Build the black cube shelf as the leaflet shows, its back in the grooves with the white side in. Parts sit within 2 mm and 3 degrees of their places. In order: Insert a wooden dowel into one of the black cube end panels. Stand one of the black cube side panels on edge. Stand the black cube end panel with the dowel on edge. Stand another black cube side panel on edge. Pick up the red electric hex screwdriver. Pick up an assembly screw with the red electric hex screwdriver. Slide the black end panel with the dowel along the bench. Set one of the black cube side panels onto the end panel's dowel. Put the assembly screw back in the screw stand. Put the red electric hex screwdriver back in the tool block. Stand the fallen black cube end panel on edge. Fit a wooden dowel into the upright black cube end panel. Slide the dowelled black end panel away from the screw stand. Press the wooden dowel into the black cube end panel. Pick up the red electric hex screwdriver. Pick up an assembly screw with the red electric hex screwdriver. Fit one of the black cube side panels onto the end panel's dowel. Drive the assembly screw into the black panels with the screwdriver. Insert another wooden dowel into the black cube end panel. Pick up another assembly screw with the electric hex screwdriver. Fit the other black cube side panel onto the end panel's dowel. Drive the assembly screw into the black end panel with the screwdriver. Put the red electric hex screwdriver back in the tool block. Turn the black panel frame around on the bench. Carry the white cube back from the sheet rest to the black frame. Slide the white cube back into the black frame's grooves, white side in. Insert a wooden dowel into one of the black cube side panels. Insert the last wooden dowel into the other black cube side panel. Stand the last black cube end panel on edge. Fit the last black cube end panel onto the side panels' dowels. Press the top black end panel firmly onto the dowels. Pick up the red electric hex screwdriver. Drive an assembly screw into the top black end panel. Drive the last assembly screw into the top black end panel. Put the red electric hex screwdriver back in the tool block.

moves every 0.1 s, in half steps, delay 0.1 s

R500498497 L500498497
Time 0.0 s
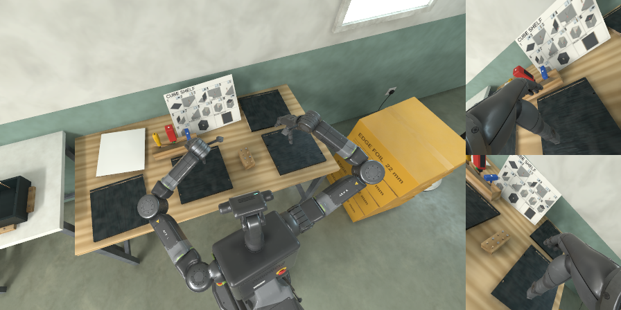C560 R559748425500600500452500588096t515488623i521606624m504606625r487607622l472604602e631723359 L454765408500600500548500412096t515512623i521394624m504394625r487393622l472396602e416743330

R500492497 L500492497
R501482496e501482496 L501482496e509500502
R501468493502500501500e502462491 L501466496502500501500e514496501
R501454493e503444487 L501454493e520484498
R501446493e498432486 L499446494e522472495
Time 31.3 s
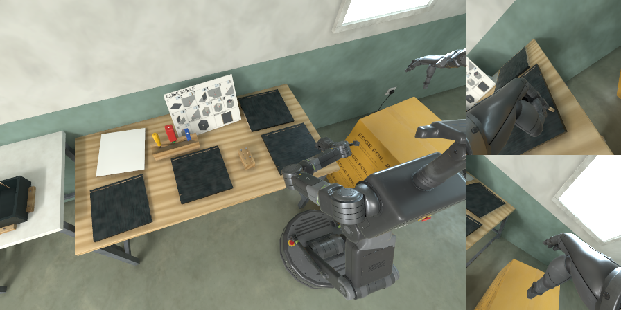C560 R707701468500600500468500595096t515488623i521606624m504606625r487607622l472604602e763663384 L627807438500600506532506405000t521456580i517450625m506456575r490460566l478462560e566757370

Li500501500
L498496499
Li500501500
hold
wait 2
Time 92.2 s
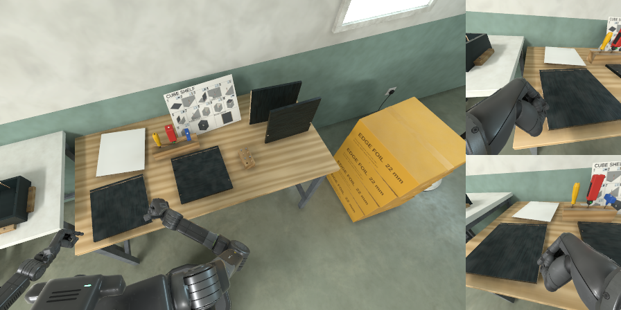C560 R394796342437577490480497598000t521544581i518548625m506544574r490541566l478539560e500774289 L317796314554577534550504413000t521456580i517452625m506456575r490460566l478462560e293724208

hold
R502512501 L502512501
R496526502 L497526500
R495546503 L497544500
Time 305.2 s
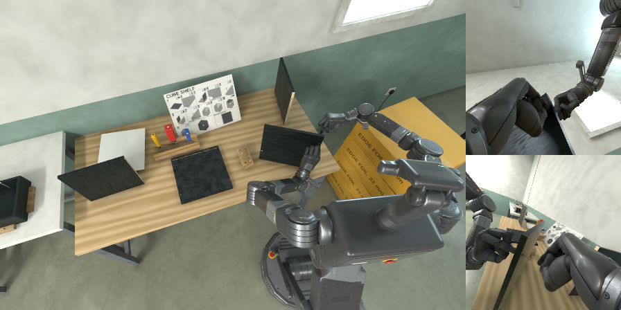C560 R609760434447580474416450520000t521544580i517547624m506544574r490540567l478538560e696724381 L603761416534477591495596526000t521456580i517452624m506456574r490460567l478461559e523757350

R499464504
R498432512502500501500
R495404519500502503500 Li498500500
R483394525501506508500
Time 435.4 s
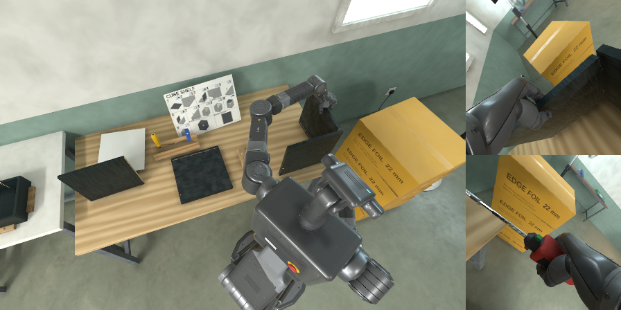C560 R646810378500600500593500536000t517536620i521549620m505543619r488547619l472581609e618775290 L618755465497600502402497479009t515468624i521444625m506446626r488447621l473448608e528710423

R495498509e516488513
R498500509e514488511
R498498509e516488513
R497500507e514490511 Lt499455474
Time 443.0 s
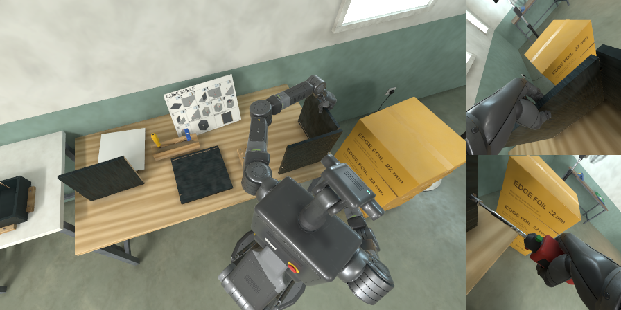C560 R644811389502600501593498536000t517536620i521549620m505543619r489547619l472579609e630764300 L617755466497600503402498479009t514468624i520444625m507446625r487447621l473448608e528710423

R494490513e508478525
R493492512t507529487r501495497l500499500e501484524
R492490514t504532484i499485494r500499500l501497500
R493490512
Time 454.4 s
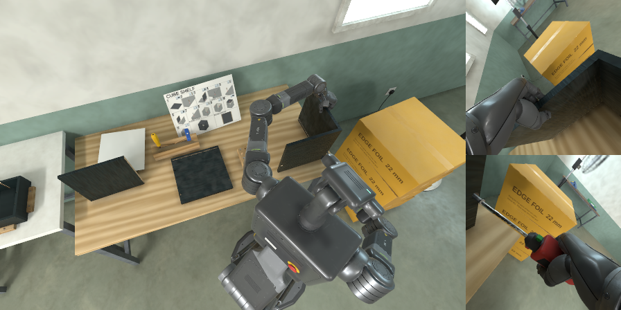C560 R643811392510599502593490536000t517537620i521552623m505544619r488548619l472565609e641751307 L617754466497600502402498480008t514468624i521444625m501446625r488448621l473448608e528709423

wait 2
L501500493
R499494502t502530485l500498499 L500502497497500500500
L498502499
R497494503 L498502499496500499500t506454473m504513493
R497492503 L498502499
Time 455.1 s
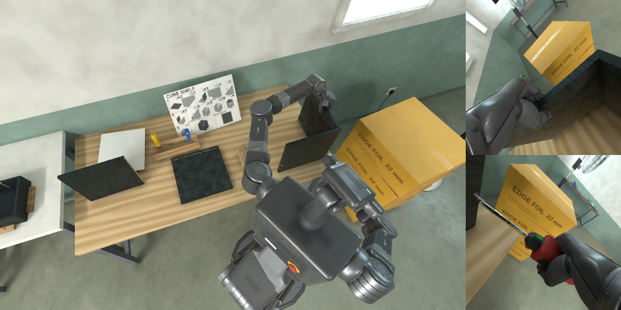C560 R643811392510599502593490536000t516537620i521552623m505544619r488548619l472564609e641751307 L617754467497600501402498480008t514468624i521444625m501446625r488448621l473448608e528710423

R497492503 L498502499496500499500
L500502497497500500500
hold
R499494502
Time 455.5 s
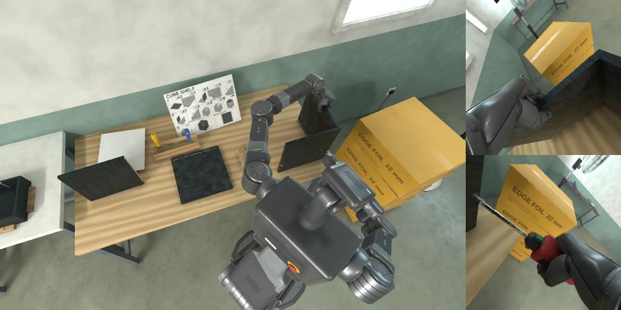C560 R643811392510599503593490536000t516537620i521552623m505544619r488548619l472564608e641751307 L617755468498600500402498479009t515468624i521444625m506446625r488448621l473448608e529710423

hold
hold
hold
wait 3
Lt506454473i498525487m499515492r501506497
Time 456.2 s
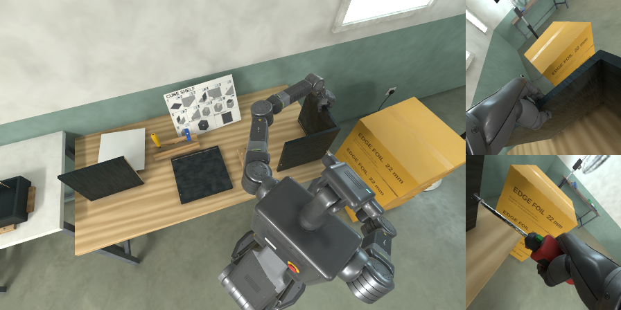C560 R643811393510599503592490537000t516537620i521552623m505544619r488548619l472564608e640751307 L616755468498600500402498479009t515468624i521444625m506446625r488447621l473448608e529710423

hold
hold
Lm496516491
R503494500502502494500
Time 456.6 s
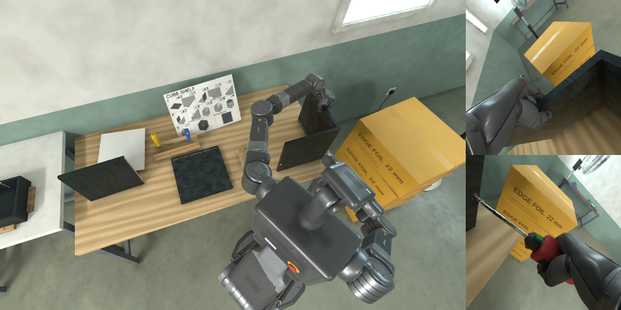C560 R643811393510599503592490537000t516537620i521552623m505544619r488548619l472564608e640751307 L617755468498600500402498479009t515469624i521445625m509446625r488448621l473448608e529710423

R506492499507504482500
R507492501510504472500
R508490499512502466500
R507490501511502470500t502530485i498480490l501499500
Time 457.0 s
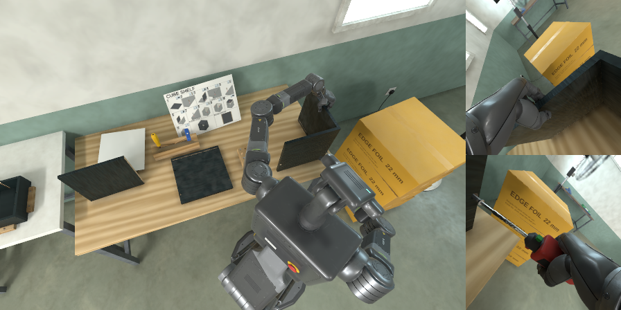C560 R644811393520598506591479536000t516537620i521552623m505544619r488548619l472564608e639752308 L617755468498600500402498480009t515468624i521444625m506446625r488447621l473448608e529710423

hold
R504490501
hold
hold
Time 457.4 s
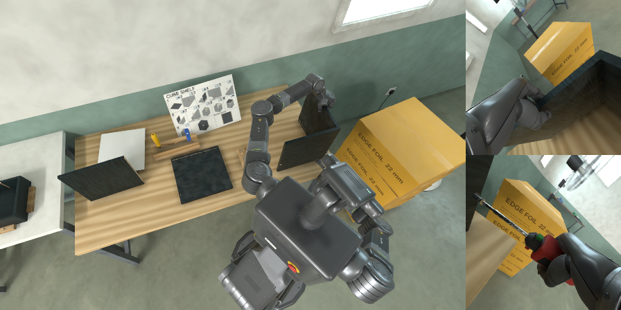C560 R644810393529595509588470535000t516537619i521551622m505544619r488547619l472566609e638753308 L617755468498600500402498480009t515468624i521444625m506446625r488447621l473448608e529710423

R507488501508502478500
R509486502513504464500
R509486502517504457500
R507486501515504459500e463518511
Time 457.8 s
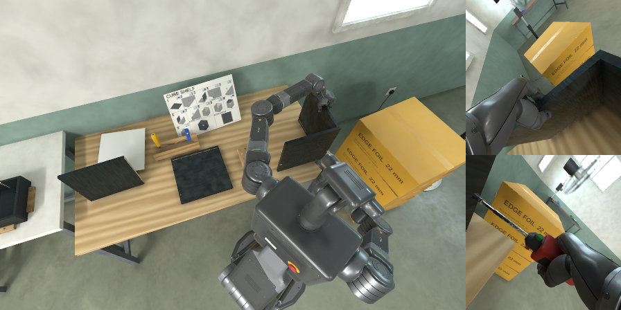C560 R646810393536593511586462535000t516537619i521551622m505544619r488547619l472566609e637753309 L617755468498600500402498480009t515468624i521444625m506446625r488447621l473448608e529710423

R504486501512502469500e471516507
R503488500 Lt507454473
hold
hold
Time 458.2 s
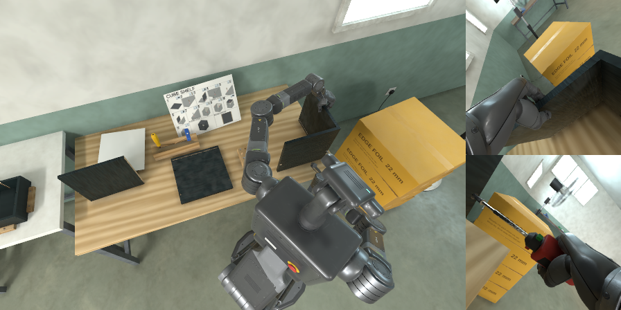C560 R647809394552584516578446532000t516537619i521551622m505544619r488547619l472566609e634756309 L617755468498600500402498479009t515468624i521444625m506446625r488447621l473448608e529710423

hold
R500490500508502483500e478510505 L500500490
R502486501511502470500e463520504
R503484503516502461500e452526505
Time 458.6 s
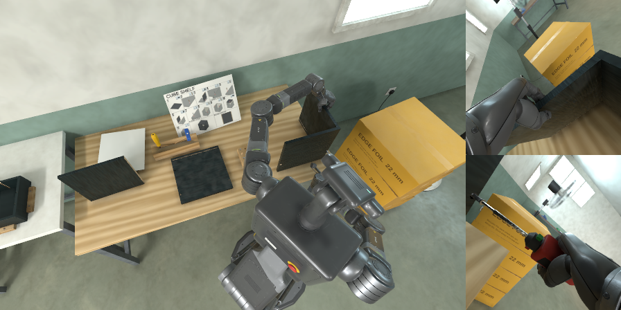C560 R648808394556581517576442531000t516537619i521551622m505544619r488547619l472566609e633756309 L617755468498600500402498480009t515468624i521444625m506446625r488447621l473448608e529710423

R503484503516500461500e455522505
R502486501511500473500
hold
R498490499
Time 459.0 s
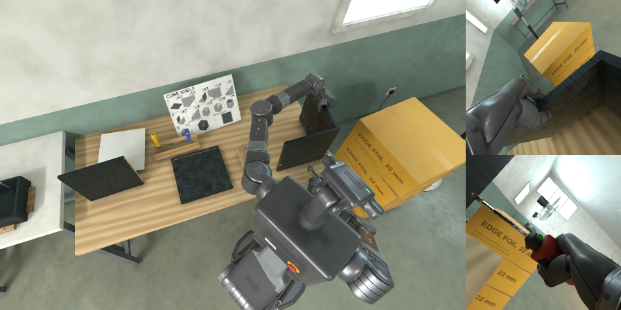C560 R649807394569569521564428527000t516537619i521551622m505544619r488547619l472565609e626760309 L616755468498600500402498480009t515469624i521445625m506446625r488447621l473448608e529710423

R498492499505500497500
Rt501530486i499482492l501499500 Lt508454473i498524488
hold
hold
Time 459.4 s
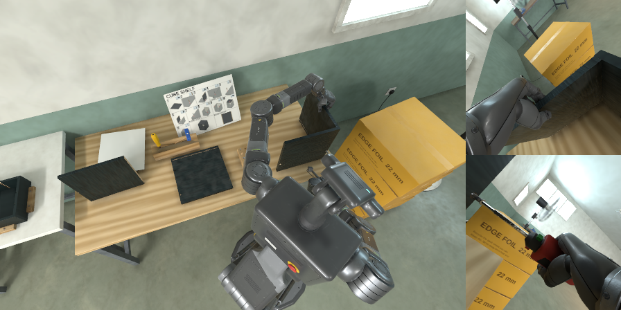C560 R649807395570568522562427526000t515537619i520551622m505544619r488547619l472566609e626760309 L617755468498600500402498480009t515469624i522445625m506446625r488447621l473448608e529710423

L501502493
Ri500480490l500499500 L499502494
L499502494
hold
hold
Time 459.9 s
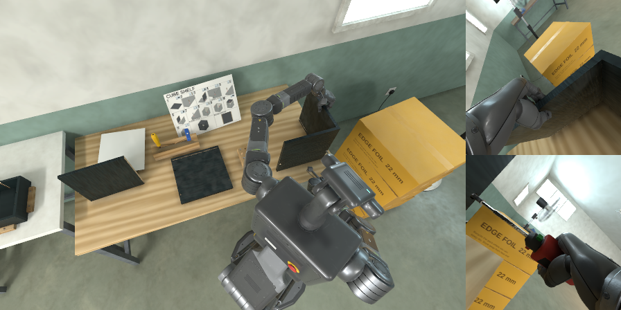C560 R649806395570568522562426526000t515537619i520551622m505544619r488547619l472566609e626760309 L616755469498600500402498480009t515469624i522445625m506446625r488447621l473448608e529710423

Li497523489
L501500493
hold
Ri499482492l501498500
hold
L502500494
L505500494499500504500
L507500495
hold
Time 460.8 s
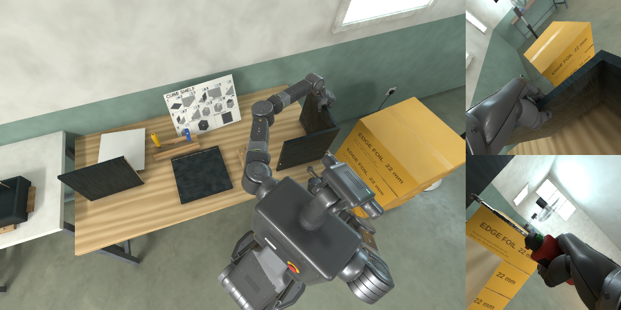C560 R649806395571567522562426526000t515537619i521552623m505544619r488547619l472566609e626760309 L617755469497600499402497480009t515469624i522445626m506446625r488447621l473448608e530710422

R500492500
R498492499 L501500493
L501500493
hold
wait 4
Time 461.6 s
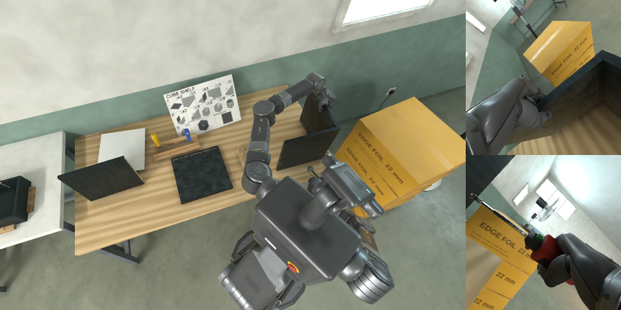C560 R649806395571567521562426526000t515537619i521552623m505544619r488547619l472566609e626760309 L617755469497600499402497480009t515469624i522445626m506446625r488447621l473448608e531710422

L503500493
L505500494497498503500
L505500494
hold
hold
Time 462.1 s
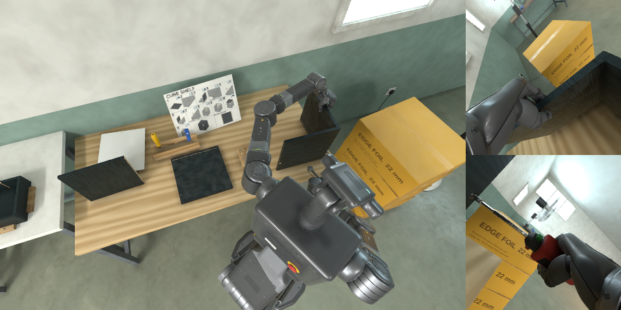C560 R649806395571567521562426526000t515537619i521552623m505544619r488547619l472566609e626760309 L618755469496600499402496479009t515469624i522445626m506446625r488447621l473448608e532710422

Rt502529486i498480490l501498500
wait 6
L503500493499500504500
L507500495
hold
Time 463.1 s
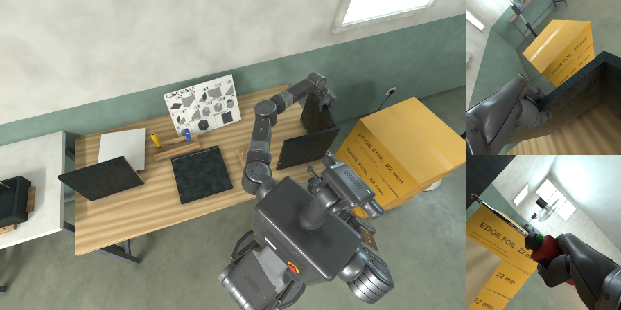C560 R649806395571567521562426526000t515537619i521551622m505544619r488547619l472566609e626760310 L618755469496600499402496480009t515469624i522445626m506446625r488447621l473448608e533710422

hold
L501500493
hold
hold
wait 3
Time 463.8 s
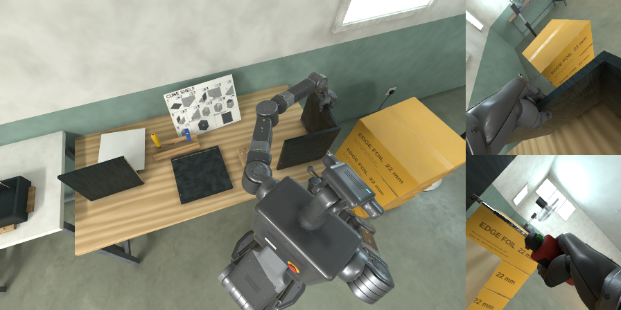C560 R649806395571567521562426526000t515537619i521551622m505544619r488547619l472566609e625760310 L619755469495600499402495480009t515469624i522445626m506446625r488447621l473448608e534709422

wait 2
R496494499503500503500
R496494499502498504500
R494496501502498507500
R496496502501498508500
R494496501500500510500
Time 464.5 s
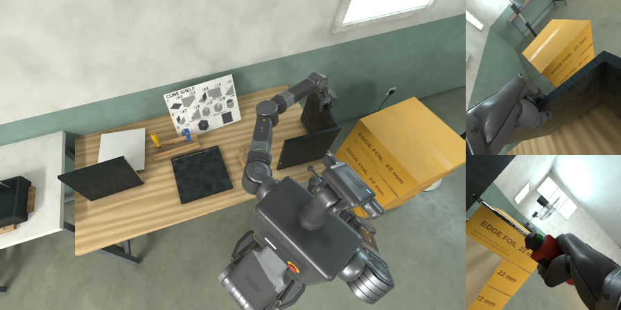C560 R649807395569569521564428527000t515537619i521551622m505544619r488547619l472566609e626760309 L619755469495600499402495480009t515469624i522445626m506446625r488447621l473448608e534709422

R494494501500500510500
hold
Lt509453472i497522489
hold
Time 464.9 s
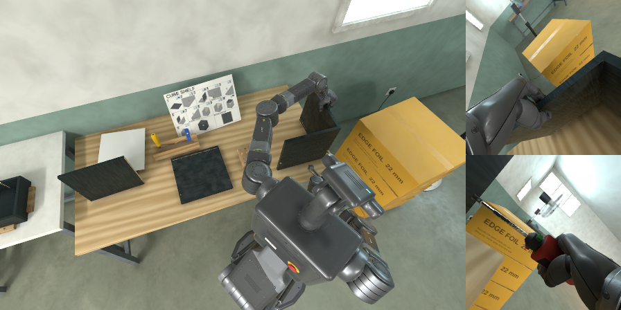C560 R649807395566573520568432528000t515537619i521551622m505544619r488547619l472566609e627760309 L618755470495600499402495480009t515469624i522445626m506446625r488447621l473448608e534709422

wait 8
R500494500
hold
R502494501504500501500
R503492500
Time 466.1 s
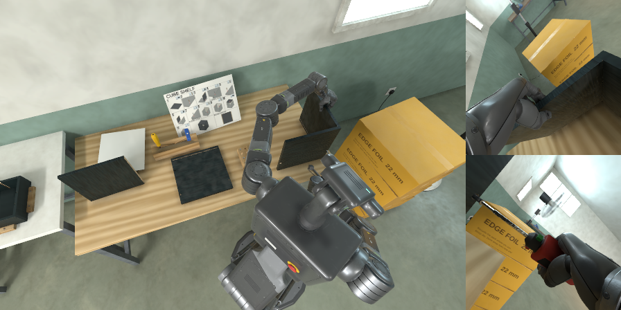C560 R649807395566573520567432528000t515537619i521551622m505544619r488547619l472566609e627760309 L618755470495600499402495480009t515469624i522445626m506446625r488447621l473448608e534709422

R503492500503500500500
R503492500
hold
hold
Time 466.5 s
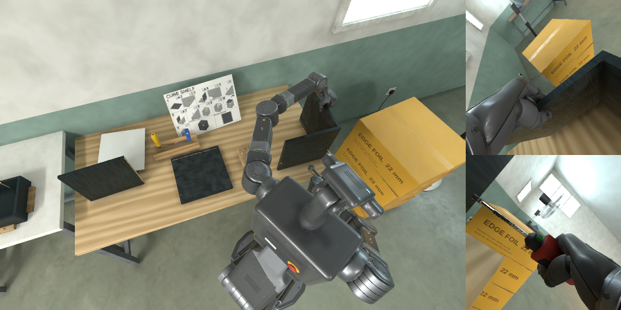C560 R649807395566572520566431528000t515537619i521551622m505544619r488547619l472566609e627760309 L618755470495600499402495480009t515469624i522445626m506446625r488447621l473448608e534709422

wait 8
L502502491
Rt501529487i499482492l500498500 L502506491
hold
R498494499503502500500 L500508490
